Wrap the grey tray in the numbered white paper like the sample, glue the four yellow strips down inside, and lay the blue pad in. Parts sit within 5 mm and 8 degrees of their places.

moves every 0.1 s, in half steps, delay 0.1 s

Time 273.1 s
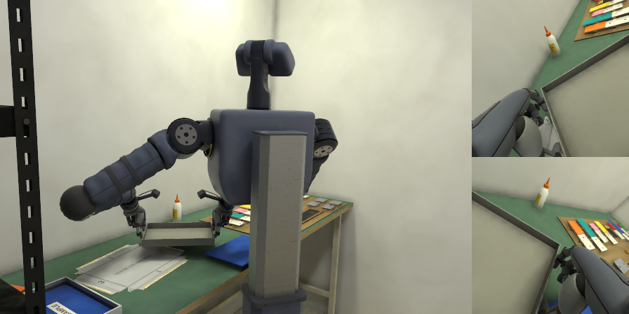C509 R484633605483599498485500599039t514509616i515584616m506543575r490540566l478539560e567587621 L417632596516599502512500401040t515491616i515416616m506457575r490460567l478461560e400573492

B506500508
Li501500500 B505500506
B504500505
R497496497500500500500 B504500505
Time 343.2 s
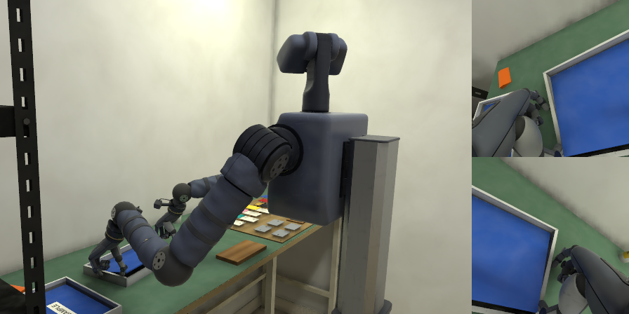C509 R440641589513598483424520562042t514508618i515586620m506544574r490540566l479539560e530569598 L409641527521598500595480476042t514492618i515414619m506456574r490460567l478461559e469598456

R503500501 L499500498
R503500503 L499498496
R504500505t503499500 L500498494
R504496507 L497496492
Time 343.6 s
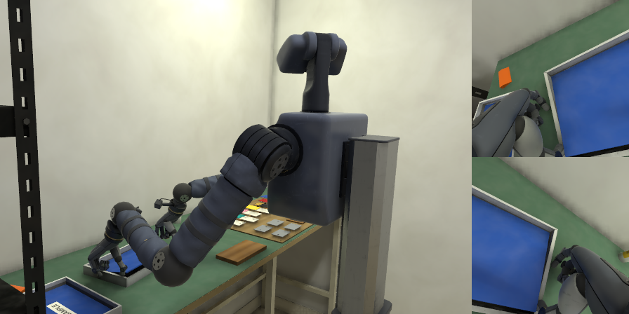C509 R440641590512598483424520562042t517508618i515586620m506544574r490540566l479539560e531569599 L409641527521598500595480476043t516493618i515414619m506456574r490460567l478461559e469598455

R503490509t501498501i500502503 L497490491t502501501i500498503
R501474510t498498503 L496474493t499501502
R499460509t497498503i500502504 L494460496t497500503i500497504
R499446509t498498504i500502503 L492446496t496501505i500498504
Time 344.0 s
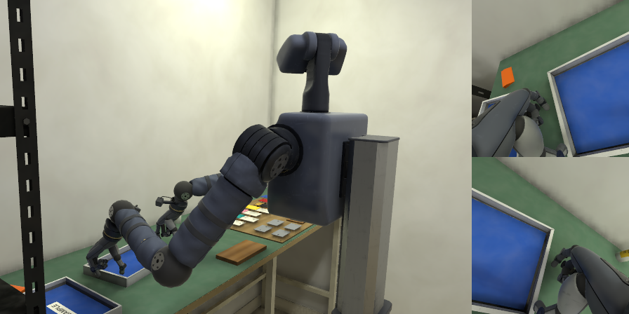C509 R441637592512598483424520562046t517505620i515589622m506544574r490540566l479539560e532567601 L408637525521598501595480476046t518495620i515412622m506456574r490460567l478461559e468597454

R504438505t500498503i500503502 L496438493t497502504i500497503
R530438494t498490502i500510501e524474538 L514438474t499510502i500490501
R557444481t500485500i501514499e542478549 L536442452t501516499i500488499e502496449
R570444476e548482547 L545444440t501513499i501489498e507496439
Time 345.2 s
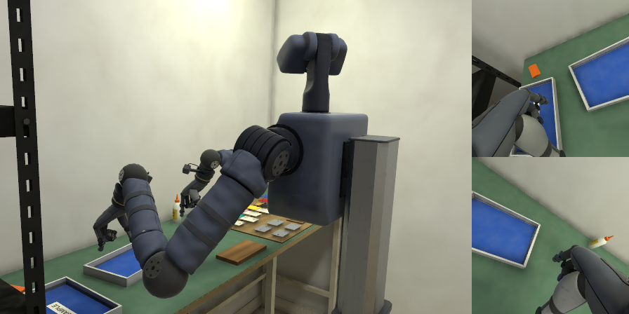C509 R465608584512598484424519562071t515487623i515604624m506544574r490540566l479539560e548558618 L422608504520598501595480477071t516512623i516395624m506456574r490460567l478461559e469594434

hold
hold
hold
hold
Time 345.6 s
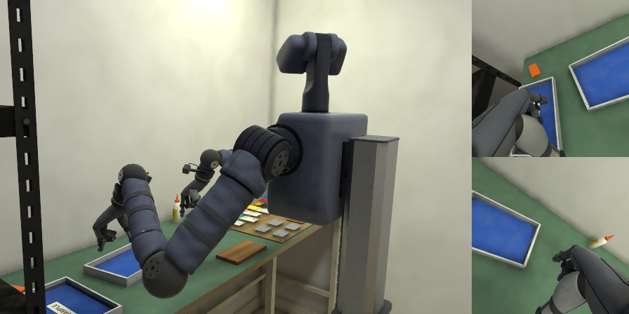C509 R465608584512598484424520562071t515487623i515604624m506544574r490540566l479539560e548558618 L422608504521598501595480477071t516512623i516395624m506456574r490460567l478461559e468594434

hold
hold
hold
hold
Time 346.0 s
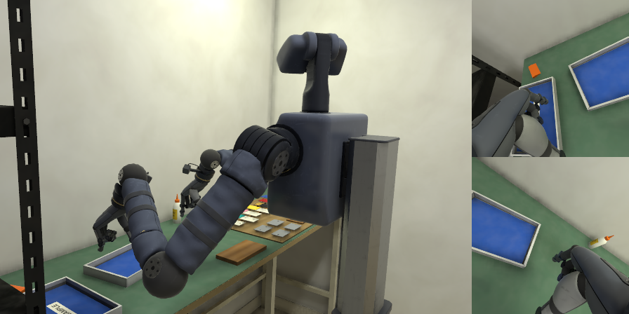C509 R465608584512598484424520562071t515487623i515604624m506544574r490540566l479539560e548558618 L422608504521598501595480477071t516512623i516395624m506456574r490460567l478461559e468594434

hold
hold
hold
hold
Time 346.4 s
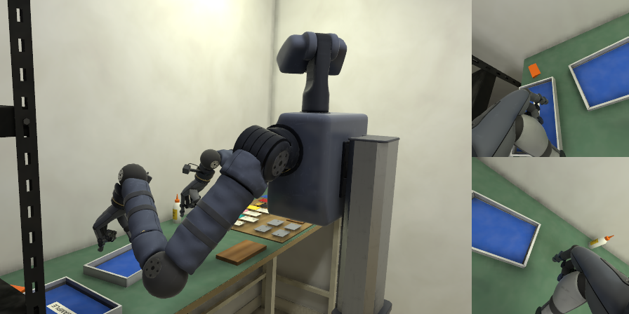C509 R465608584512598484424520562071t515487623i515604624m506544574r490540566l479539560e548558618 L422608504521598501595480477071t516512623i516395624m506456574r490460567l478461559e468594434

done
